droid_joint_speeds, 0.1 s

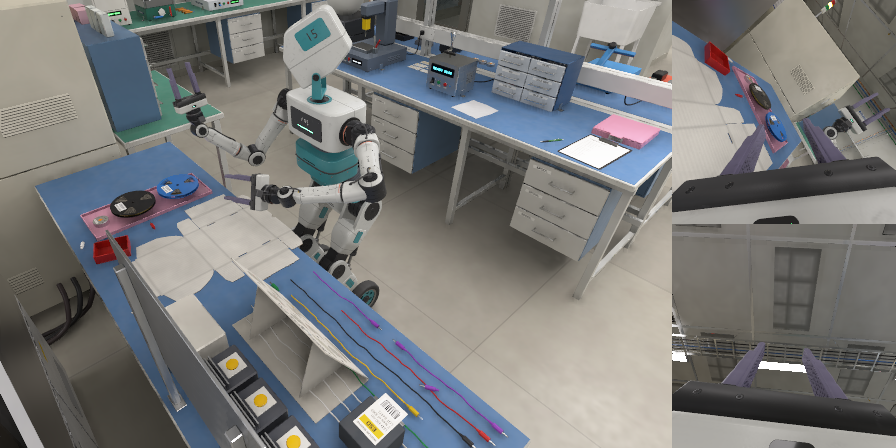R joints 31 14 9 101 21 43 96, 463 -394 1316, 5 -15 99, -100 -9 4, 70. L joints 85 56 -99 107 10 15 -44, 540 33 1001, 40 -91 -12, -35 -27 90, 70. Torso joints 292. Base. Camera 1126 1333 1909, -51 -60 -62, -76 65 0

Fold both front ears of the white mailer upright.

[-0.25, 0.61, -0.51, 0.32, -0.12, -0.83, 0.20, 0.45, -0.18, 0.24, 0.19, 0.36, 0.65, -0.70, 0.62, 0.45, 0.001, 0.000, 0.000, 0.00]
